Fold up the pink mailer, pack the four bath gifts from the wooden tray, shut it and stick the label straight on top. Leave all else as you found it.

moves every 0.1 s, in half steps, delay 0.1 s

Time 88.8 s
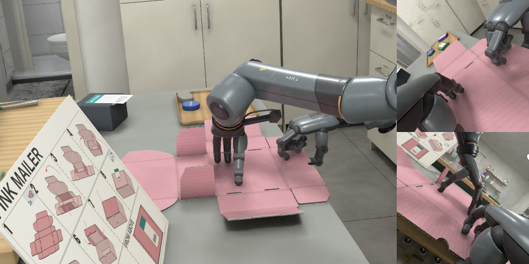C520 R550637563463593497407463493025t517517608i527575609m506544575r487540567e646575631 L514630546498600503506503400096t517509622i529393623m506393624r482394621e585571472

R492482500t500501500
R490480501
R489478500
R484476501500500497500
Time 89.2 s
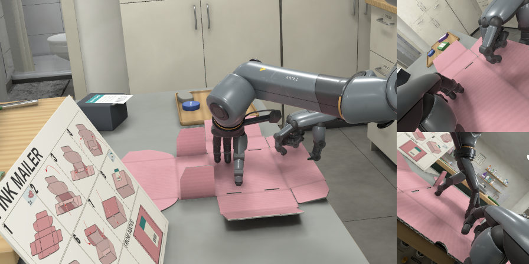C520 R549633563463593497407463493026t517517608i527575609m506544575r487540567e646575631 L514630546498600503506503400096t517509622i529393623m506393624r482394621e586571472

R480476499500500494500t500502499
R477476502500500492500
R473476506500500489500t500503498
R469476510502500485500
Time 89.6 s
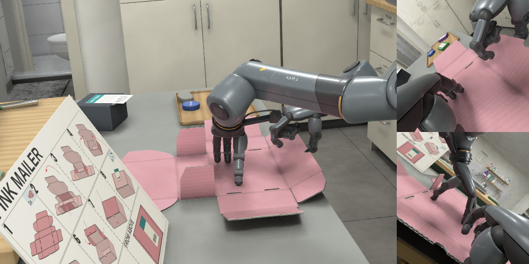C520 R546628563466594497406466493027t518516608i527575609m506544575r487540567e646575629 L514630546498600503506503400096t517509622i529393623m506393624r482394621e586571472

R470478512501500483500
R478488509500500489500t499503499
Rt498503499
hold
